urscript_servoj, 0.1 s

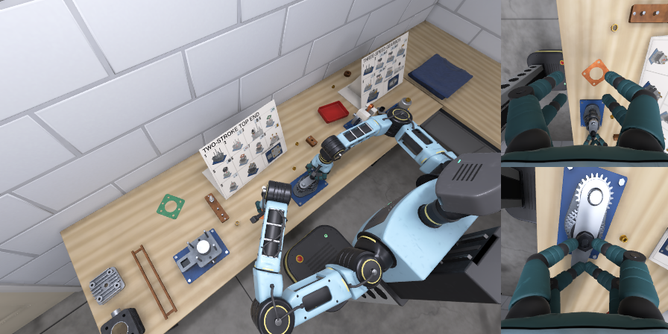R joints 82 24 -87 107 -97 91 -112, 400 -21 119, 1 0 -100, 97 25 1, 16, tips 19 -16 131, 19 17 131, -19 6 128, -19 -6 128. L joints 111 82 -97 129 101 -99 -133, 359 303 220, 0 0 -100, 100 -1 0, 53, tips 19 35 131, 19 -35 131, -19 -35 131, -19 35 131. Torso joints 661. Base. Camera 227 537 1068, 35 -31 -88, -60 -80 4
servoj([1.4368, 0.4106, -1.5266, 1.8595, -1.6990, 1.5954, -1.9469]) # right
rq_move(218) # right
set_thumb([0.019, -0.016, 0.131]) # right
set_index([0.019, 0.017, 0.131]) # right
set_middle([-0.019, 0.006, 0.128]) # right
set_ring([-0.019, -0.006, 0.128]) # right
servoj([1.9411, 1.4332, -1.6974, 2.2476, 1.7602, -1.7238, -2.3253]) # left
rq_move(134) # left
set_thumb([0.019, 0.035, 0.131]) # left
set_index([0.019, -0.035, 0.131]) # left
set_middle([-0.019, -0.035, 0.131]) # left
set_ring([-0.019, 0.035, 0.131]) # left
set_torso([0.661])
set_base([0.000, 0.000, 0.0000])

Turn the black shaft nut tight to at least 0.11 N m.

servoj([1.4105, 0.4140, -1.5064, 1.9002, -1.7155, 1.6212, -1.2590]) # right
rq_move(252) # right
set_thumb([0.019, -0.007, 0.128]) # right
set_index([0.019, 0.003, 0.126]) # right
set_middle([-0.019, 0.001, 0.126]) # right
set_ring([-0.019, -0.002, 0.126]) # right
set_thumb([0.019, 0.034, 0.131]) # left
set_middle([-0.019, -0.034, 0.131]) # left
set_ring([-0.019, 0.036, 0.131]) # left
